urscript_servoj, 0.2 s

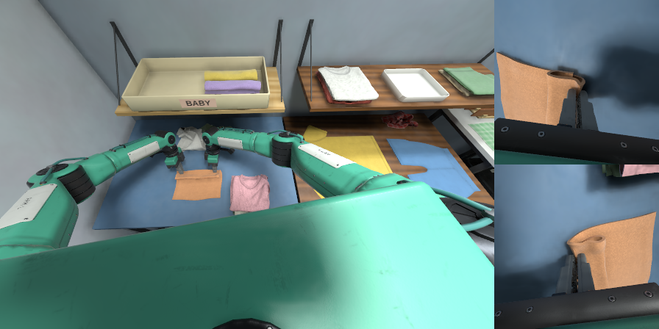R joints 55 -5 -88 41 81 -74 -36, 567 81 22, -30 13 -94, -94 14 32, 4. L joints 58 30 -91 59 85 -76 -69, 591 259 21, -31 -4 -95, 94 -16 -30, 4. Torso joints 793. Base. Camera 122 -11 807, 49 -9 -87, -18 -98 0
servoj([0.9676, -0.0794, -1.5333, 0.7222, 1.4214, -1.2959, -0.6370]) # right
rq_move(245) # right
servoj([1.0095, 0.5179, -1.5838, 1.0295, 1.4901, -1.3241, -1.2116]) # left
rq_move(245) # left
set_torso([0.793])
set_base([0.000, 0.000, 0.0000])

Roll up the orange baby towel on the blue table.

servoj([0.9823, -0.0512, -1.5771, 0.7958, 1.4193, -1.2654, -0.5803]) # right
rq_move(243) # right
servoj([1.0117, 0.5444, -1.5872, 1.0824, 1.4692, -1.3037, -1.1803]) # left
rq_move(244) # left
set_base([0.000, 0.000, -0.0002])
